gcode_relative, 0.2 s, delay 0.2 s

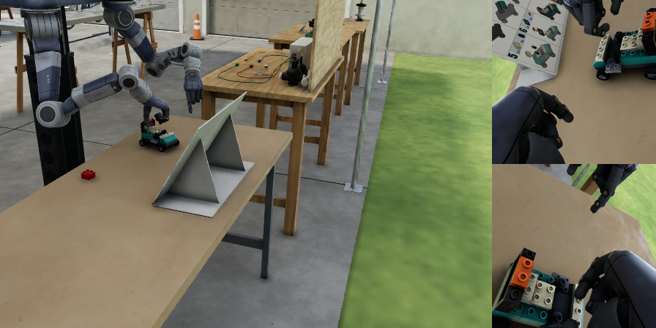R 421 -48 90, 0 0 -100, 39 92 0, 13, tips 17 27 106, 18 67 108, 7 43 74, -10 40 66, -21 39 60. L 440 172 112, 0 0 -100, -54 84 0, 52, tips 14 -1 124, 15 -93 126, 6 -43 74, -10 -41 66, -22 -39 59. Base. Camera 1379 -1465 684, -35 85 -40, 92 40 4

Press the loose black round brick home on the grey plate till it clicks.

T1 G91 G1 X0.2 Y-1.1 Z0.1 A0.0 B0.0 C0.0 S5.8
T1 M100 (thumb) 0.0 2.5 0.0
T1 M100 (index) 0.0 -2.5 0.0
T2 G91 G1 X0.0 Y0.0 Z0.0 A0.0 B0.0 C0.0 S52.2
